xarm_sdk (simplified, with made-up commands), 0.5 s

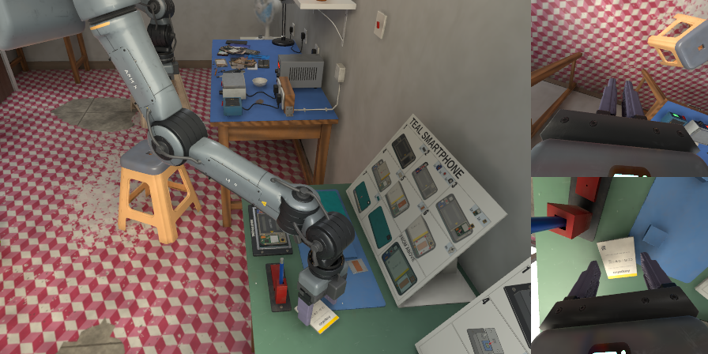R 88 -730 27, 0 0 -100, 96 -27 0, 71. L 455 70 167, -1 0 -100, 62 79 -1, 15. Base. Camera -405 -906 721, 68 44 -58, 56 -83 3
right.set_servo_cartesian([87.8, -729.7, 27.5, 180.0, 0.1, 74.3])
right.set_gripper_position(640)
left.set_servo_cartesian([454.9, 70.1, 166.5, -179.7, -0.2, 142.0])
left.set_gripper_position(133)
base.move(0.0, 0.0, 0.0)

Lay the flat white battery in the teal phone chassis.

right.set_servo_cartesian([87.8, -729.7, 15.1, 180.2, 0.0, 74.2])
left.set_servo_cartesian([455.1, 70.2, 166.6, -179.7, -0.2, 142.0])
